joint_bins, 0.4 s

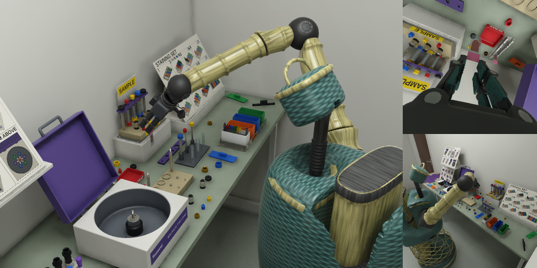R joints 139 19 64 110 -85 -52 64, 711 133 1042, 58 23 -78, -45 89 -7, 25. Torso joints 432. Base. Camera -598 977 1922, 66 -55 -52, -65 -76 -2

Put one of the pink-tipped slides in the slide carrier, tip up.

140 163 119 154 127 121 115 49 128 128 128 128
